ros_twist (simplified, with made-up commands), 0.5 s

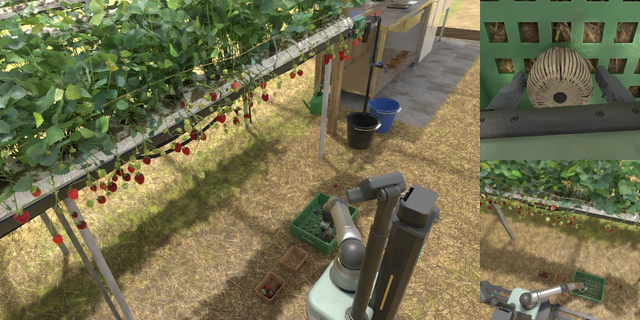R 396 -509 48, 0 0 -100, 9 -100 0, 94. Camera -229 894 1781, 56 -58 -59, -75 -65 -8

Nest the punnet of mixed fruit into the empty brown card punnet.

twist: {linear: {x: 0.000, y: 0.000, z: 0.144}, angular: {x: 0.00, y: 0.00, z: 0.00}}
gripper: {position: 0.094}
